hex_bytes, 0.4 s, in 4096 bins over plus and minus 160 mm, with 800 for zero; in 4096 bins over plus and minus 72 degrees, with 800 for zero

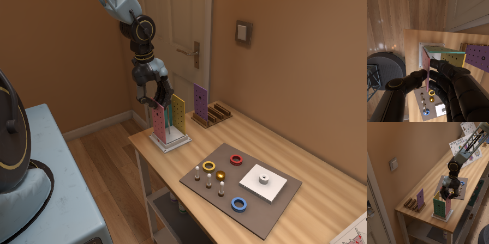R -111 452 777, 10 99 11, 81 -15 56, 0, tips 0 -12 175, 30 9 178, 0 9 178, -30 9 178. Base. Camera 1474, -2 57 82, 100 3 0

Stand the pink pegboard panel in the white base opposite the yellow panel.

8407EB8567E97E07FAFFF800800800800800800800800800800800800800800800
